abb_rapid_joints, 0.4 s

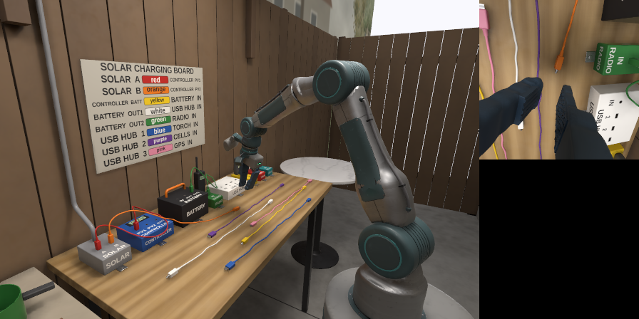R joints 12 22 98 0 46 84, 612 -125 118, 24 -5 -97, 96 -10 24, 22. Torso joints 26. Base. Camera -72 662 513, 64 -72 -27, -74 -67 0
MoveAbsJ [12.0,21.7,98.3,-0.2,45.5,84.1], vmax, fine, tool0;
g_MoveTo 21.6;
Set_torso [25.7];
Set_base [0.0,0.0,0.0];

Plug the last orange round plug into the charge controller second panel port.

MoveAbsJ [10.5,25.7,98.1,-0.8,41.8,86.0], vmax, fine, tool0;
Set_base [0.0,0.2,0.0];
